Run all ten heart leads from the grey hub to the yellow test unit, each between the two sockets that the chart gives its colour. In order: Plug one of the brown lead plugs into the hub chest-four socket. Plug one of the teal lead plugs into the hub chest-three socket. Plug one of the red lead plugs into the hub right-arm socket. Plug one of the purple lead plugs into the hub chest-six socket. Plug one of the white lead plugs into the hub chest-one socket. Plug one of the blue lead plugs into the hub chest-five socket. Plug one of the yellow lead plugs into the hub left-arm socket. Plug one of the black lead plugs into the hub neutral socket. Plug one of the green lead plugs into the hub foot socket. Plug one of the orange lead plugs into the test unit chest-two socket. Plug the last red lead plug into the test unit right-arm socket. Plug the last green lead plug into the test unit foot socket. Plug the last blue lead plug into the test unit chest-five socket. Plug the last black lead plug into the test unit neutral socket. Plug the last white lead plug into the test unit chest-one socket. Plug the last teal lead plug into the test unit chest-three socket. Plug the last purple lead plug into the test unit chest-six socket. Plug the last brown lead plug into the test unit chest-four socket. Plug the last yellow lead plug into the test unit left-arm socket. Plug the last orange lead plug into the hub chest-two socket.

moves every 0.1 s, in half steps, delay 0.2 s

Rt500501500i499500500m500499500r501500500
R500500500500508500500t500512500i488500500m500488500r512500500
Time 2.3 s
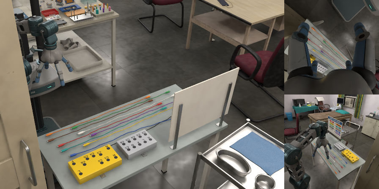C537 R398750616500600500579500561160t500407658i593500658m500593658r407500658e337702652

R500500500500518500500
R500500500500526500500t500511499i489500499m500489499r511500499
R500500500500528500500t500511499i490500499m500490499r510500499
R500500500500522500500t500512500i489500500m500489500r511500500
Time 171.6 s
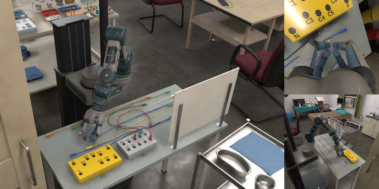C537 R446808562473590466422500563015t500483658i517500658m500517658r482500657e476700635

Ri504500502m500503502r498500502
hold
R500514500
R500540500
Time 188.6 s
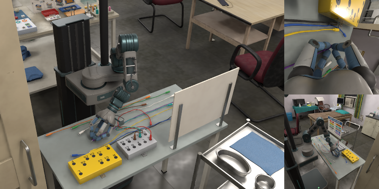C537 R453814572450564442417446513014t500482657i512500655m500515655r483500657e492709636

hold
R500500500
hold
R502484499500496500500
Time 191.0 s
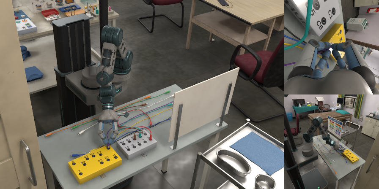C537 R472808556507564424434446448013t500482657i512500655m500514655r483500657e471703639

Rt500496500i509500502m500507502r496500500
Rt500496500i510500502m500508502r495500501
Rt500497500i507500501r495500501
hold
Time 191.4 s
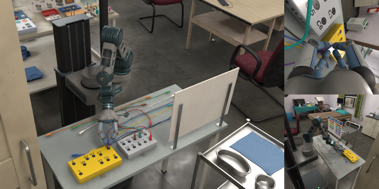C537 R472808556507564424434446448020t500479657i518500657m500518657r481500657e471703639

R500504500
R500510500
R499516503t500505500i495500500m500495500r506500500
R500516504r506500500
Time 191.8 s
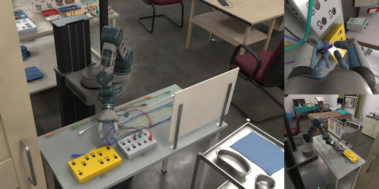C537 R472808556507564424434446448026t500477657i523500658m500523658r477500658e471703639

R500510506t500505500i495500500m500495500r506500500
R500504504t500499500i494500500m500495500r501500500
Ri494500500m500495500
Ri494500500m500495500
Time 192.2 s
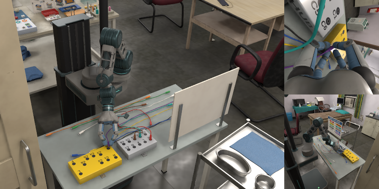C537 R472811557507564424434446448017t500481658i518500658m500518658r482500658e470704637

R499500503i500500499m500494500
R500498506m500494500
R499494509t500502499i494500498m500497498r504500498
R499488509t500506498i489500496m500493495r510500496
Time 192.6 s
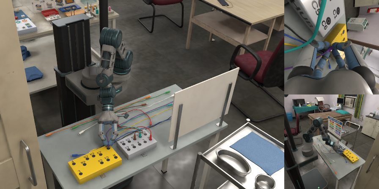C537 R472811558507564424434446448014t500479658i515500658m500513658r481500658e470704637

R498476507t500506497i488500495m500493494r510500495
R500462506t500506497m500492495r510500495
R500464504t500506497i490500495
Rm500492496r509500496
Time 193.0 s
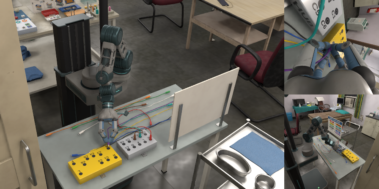C537 R472807560507564424434446448008t500482657i510500656m500509655r485500657e471702640

hold
R499500498i489500494
Rr510500495
R500496500t500508496i486500492m500488493r512500493
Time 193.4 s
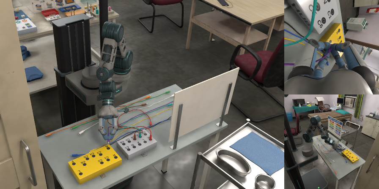C537 R472804560507564424434446448008t500482656i511500657m500509656r485500657e472700644

R504480499513500499500t500510495i483500489m500485491r516500491
R507462497526498501500t500511495i482500489m500484490
R514450497542498503500i481500489m500483490r517500491
R521448498551500504500t500512494i480500488m500482489r518500490
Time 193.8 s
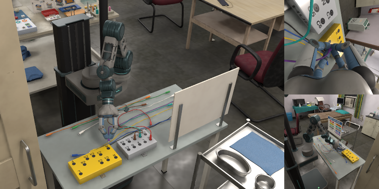C537 R472801560507569428434449445007t500483656i510500657m500509656r486500656e473698646

R531450497555500503500i480500487r519500489
R540462498556500502500t500513493i479500486m500481488r520499488
R547480495557500504500t500514493i477500485m500480487r521499488
R553500493556500506500t500515492i476500484m500479486r522499487
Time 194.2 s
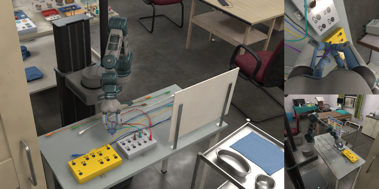C537 R477792560506589455435470430006t500483656i510500656m500508655r486500656e479694650

R551522489557500508500i475500483m500478485r523499486
R544542485553500510500t500516491i474500482m500477484r524499485
R531554486537500507500i473500481m500476483r525499484
R521554488519500504500t500517490i472500480m500475482r526499483
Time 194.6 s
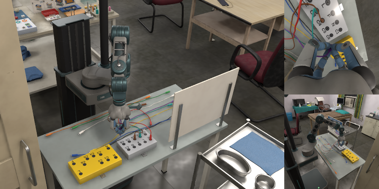C537 R487793560502600494436497423006t500483656i510500657m500508655r486500656e482698633

R511534496t500518490i471500479m500474481r527499482
R503514497t500518489i470500478m500473480r527499481
Rt500519489i469500477m500472479r528499481
Rt500520488i468500476m500471478r529499480
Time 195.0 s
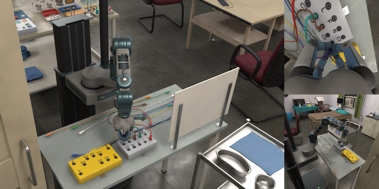C537 R491802558499600507436505424006t500483656i510500656m500508655r486500656e485705618

Ri467500475m500470477r530499479
hold
hold
R500512500t500522486i465500472m500468474r533499476
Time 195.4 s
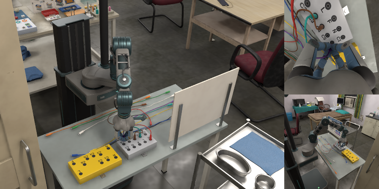C537 R491802558499600507436505424005t500483656i510500656m500508655r487500656e485705618

R500522500t500523486i464500471m500467473r534499475e504514499
R500524500t500523485i463500470m500466472r534499474e503512497
R500518500t500524485i462500469m500465471r535499473e502508493
R500514496
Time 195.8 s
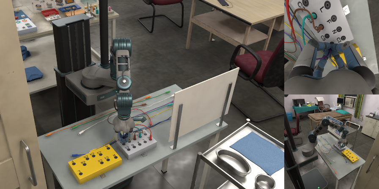C537 R491805558500600507436505424005t500484655i510500656m500508655r487500656e485707617

R502514493
R502516493t500524484i462500468m500465470r535499472
R500522496r535499473
R499526498t500524485r535499473
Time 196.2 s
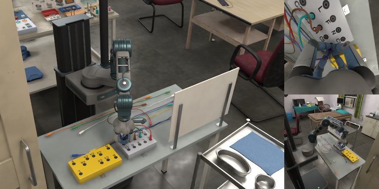C537 R491807557499600507436505424005t500484655i510500656m500508655r487500656e485708616

R500528500r535499473
Rr536500472
hold
hold
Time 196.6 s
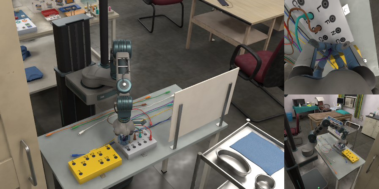C537 R491808557500600506436505423005t500484655i510500656m500508655r487500655e485708615

R500512500t500513493i479500486m500481487r520500488
R500502500t500501500i499500500m500500501r499500500
R500498500t500498500i502500500m500502500r498500500
R501494502t500500499i501500500m500501500r500500499
R501484502497500499500t500498499i502500499m500502499r499500499
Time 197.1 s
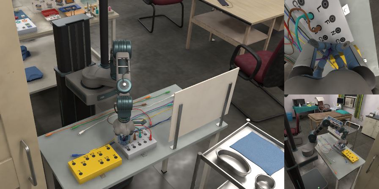C537 R491808557499600507436505424007t500482656i511500657m500509656r485500656e485708615

R500470500495500498500t500496500i505500500m500505500r496500500
R498456501488500496500t500485502i517500500m500518501r486500501
R499448503482500492500t500489502m500518502
R500440504475500490500t500495501r490500501
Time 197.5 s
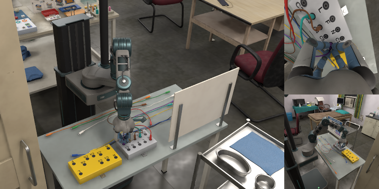C537 R491804557500600504436503424016t500478655i515500657m500513656r482500656e485707618

R499432503470500488500t500500501m500507501
R497430503470500488500i502500500m500503500
R494432507470502490500t500504501i496500501m500495500r503500501
R472450522473510496500t500505500m500495500
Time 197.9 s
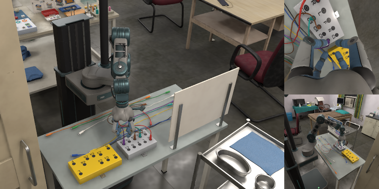C537 R491791557508599485436493424041t500470657i529500657m500529658r470500657e483699631

R447470540472522500500t500505499i495500500m500495500r504500500
R427490554468532501500t500503499i496500499m500497499r503500499
R418500559465538503500t500507497i490500496m500490496r510500496
R415508563465542505500t500502500i496500499m500496499r503500499
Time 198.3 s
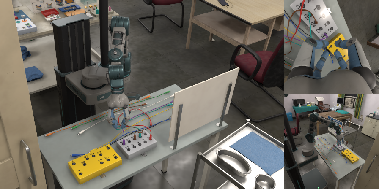C537 R484781562507593463428480434031t500475657i525500658m500525657r474500657e481693649

R417514562466544507500t500504498i492500497m500493497r507500497
R416520560469546508500t500497502i505500502m500505502r497500502e494500569
R414526561474548510500e486502546
R413534564480550514500e483506517
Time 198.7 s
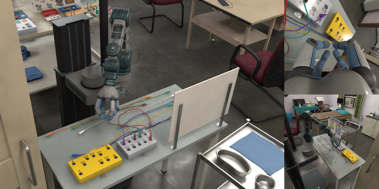C537 R466783574490580441413464465020t500479656i518500655m500518655r480500655e481691670

R412544562485552517500e490512485
R416562556490552519500e500526444
R423574551493550522500e517542410
R448574533498536516500
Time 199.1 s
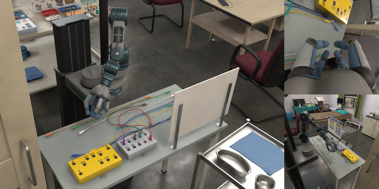C537 R447791588462570439411454503029t500476658i524500657m500524657r476500657e478692675

R476562516499518509500
R490540506500508504500
R495520504
hold
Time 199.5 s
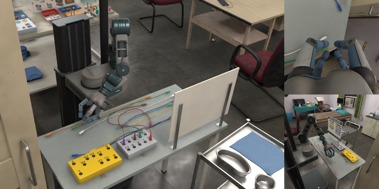C537 R437804594444565448418447522029t500476658i524500657m500524657r476500657e481699659

hold
hold
hold
R495510487501496502500
R488520475503492501500
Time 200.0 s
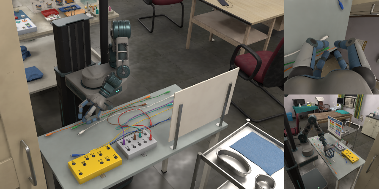C537 R437806594443564448419446522029t500476658i524500657m500524657r476500657e482701656

R483534466502488499500
R480542465500484500500
R486542475500486500500
R493536488500492500500
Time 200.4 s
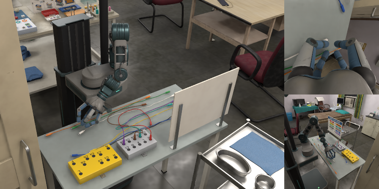C537 R435809590446565446418446518029t500476658i524500657m500524657r476500657e480704650

R499524496
R499514498t500506500i495500500m500496500r504500500
R499506498
R500504500t500506500i495500500m500495500r505500500
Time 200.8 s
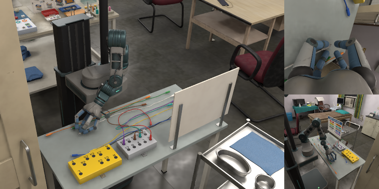C537 R433817586449564443417445512029t500476658i524500657m500524657r476500657e477709643

R500504500t500504500i495500500m500495500r505500500
R500504500t500501500i498500500m500498500r502500500
R500504500t500503499i497500499m500498499r503500499
R500506500
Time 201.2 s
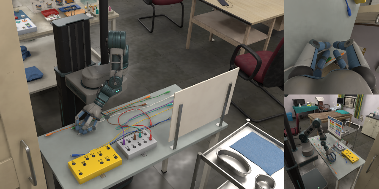C537 R433818586449564443417445512017t500482658i519500658m500519657r481500658e477710642

hold
R500506500
hold
hold
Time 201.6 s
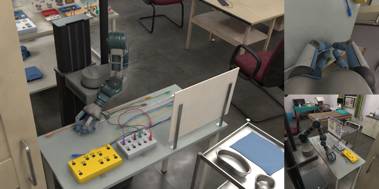C537 R433818586449564443417445512015t500483658i516500657m500517656r482500657e477710642

R500502500
R500498500
R500490500
R500480500
R498470501m500499500
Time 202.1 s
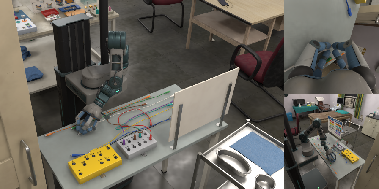C537 R433818586449564443417445512015t500483658i516500657m500517656r481500658e477710642

R498466501
R500476500
Ri499500500
hold
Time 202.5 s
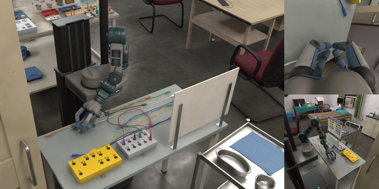C537 R433812586449564443417445512014t500483658i516500657m500516656r481500658e477706647

hold
hold
R511472489499490498500
R525446475501478497500
R542438460502464499500e483464573
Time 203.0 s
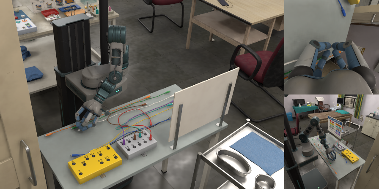C537 R433812586449564443417445512014t500483658i515500657m500516656r481500658e477705648

R559446447504452499500
R569456439502446499500e484482536
R570466437501444502500e490486506
R573480433499444503500e492492479
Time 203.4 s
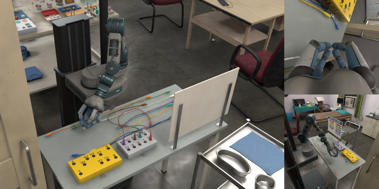C537 R442801578464566434416446492013t500483658i515500657m500516656r481500658e474698660

R577488434498444501500r503500499e490500463
R587512432497452499500t500499500i501500500m500500501r501500500e495514436
R589534436497460497500i501500501r501500501e494526423
R566552460496476495500r500500501e492532428
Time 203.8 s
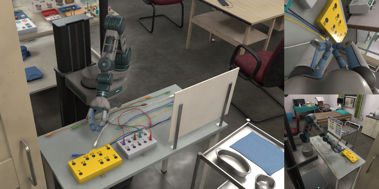C537 R458795565491565425427445460012t500485657i515500657m500516656r483500657e473696658

R533558492498490494500
R510546505
R503528503
R500512500
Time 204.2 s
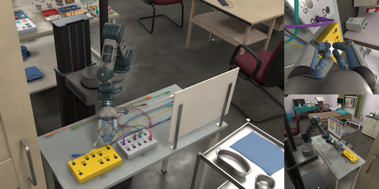C537 R472804556507564423434445449013t500484657i516500658m500516657r484500658e472702644

hold
hold
Rt500494500i506500500m500506500r494500500
Rt500493500m500507500r493500500
hold
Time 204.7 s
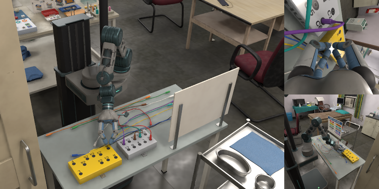C537 R472808556507564423434445448013t500484657i516500658m500516657r484500658e471704642

Ri503500500
R500502500r499500500
R501508502
R500514504t500504500i494500500m500495500r505500500
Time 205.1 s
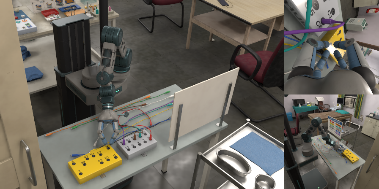C537 R472808556507564423434446448026t500477657i522500658m500523657r477500658e471704642

R500516506i494500500
R498512507t500505500i494500500r505500500
Rt500505500i494500500m500495500r500500499
Rt500505500i494500500m500495500r499500500
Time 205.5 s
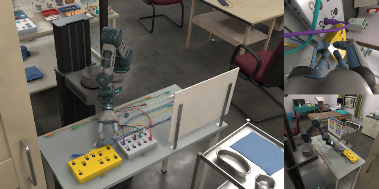C537 R472810557507564423434446448021t500480657i519500658m500520657r480500658e470705640

R500500500t500499500i494500500m500495500
R498500501t500499500i494500500m500495500
R499498503i494500500m500495500
R498496505i494500499m500495500
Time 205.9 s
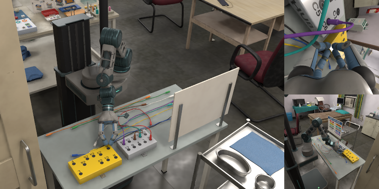C537 R472811558507564423434446448012t500483658i512500658m500514657r481500657e470705640

R498490507m500494500
R499482509t500502499m500497498r502500499
R501470508t500506498i489500495m500491495r508500497
R500462506t500505500i496500498m500494498r505500500
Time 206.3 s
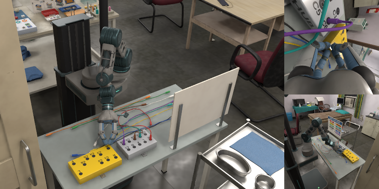C537 R472810559507564423434445448011t500482658i510500659m500512659r480500658e470705641

R499472503
Rt500504501r502500502
Rt500506500i497500498m500495498r504500501
Rt500507499r505500500
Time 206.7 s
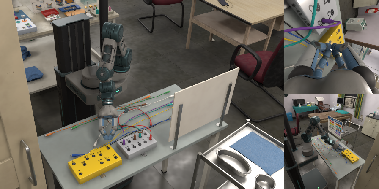C537 R472803560507564423434445448006t500486658i510500659m500512659r486500657e471701647

Rt500507499r506500499
Rr507500499
Rt500507496i491500495m500491495r507500496
Rt500507496r507500496
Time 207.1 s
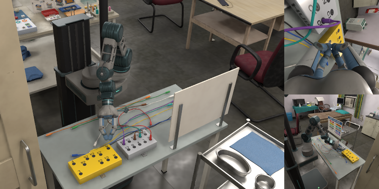C537 R472803560507564423434446448003t500489659i511500659m500511660r488500659e471701647

Rr507500496
Ri492500496m500491496
R497490503499502498500t500505497i494500496m500493496r506500497
R492470507497508497500t500498498i502500498m500501498r499500498
R476460520494516496500t500489499i512500499m500511499r490500499
R453470540494524496500t500486499i515500499m500514499r487500499
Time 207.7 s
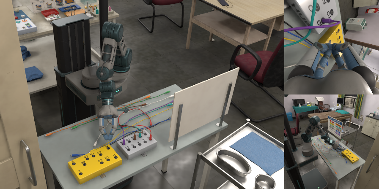C537 R472803560507564423433446449002t500489659i510500659m500511659r489500658e471700647

R435494553497530499500
R431520554503534501500i506500500e500498523
R441536546508530503500t500499500m500502500r498500500e499508509
R459538533508522503500e500512494
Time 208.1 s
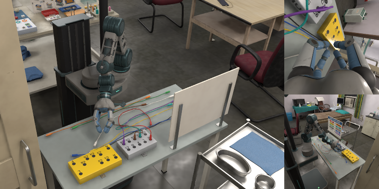C537 R463797568496561421425446462027t500476658i523500658m500523658r478500657e472696656

R477532518505512502500
R490520506
R494508502501502502500i499500500m500499500
hold
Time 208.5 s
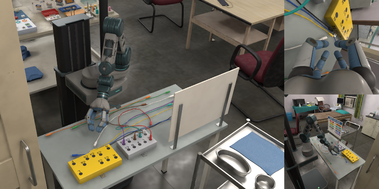C537 R453804575484564425420446472031t500475658i525500658m500525658r476500657e472698655

hold
hold
hold
R503508486
